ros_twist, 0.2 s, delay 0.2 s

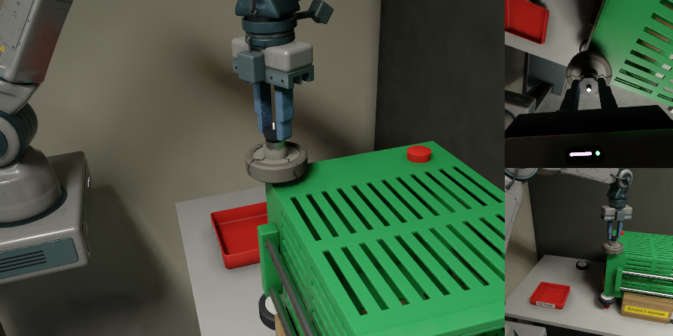R 490 -316 415, -1 0 -100, 41 -91 0, 29. Base. Camera 307 -927 691, 20 86 -47, 96 -27 -7

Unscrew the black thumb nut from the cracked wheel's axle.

twist: {linear: {x: 0.000, y: 0.000, z: 0.000}, angular: {x: 0.01, y: -0.02, z: 2.11}}
gripper: {position: 0.000}
cmd_vel: {linear: {x: 0.000, y: 0.000}, angular: {z: 0.00}}
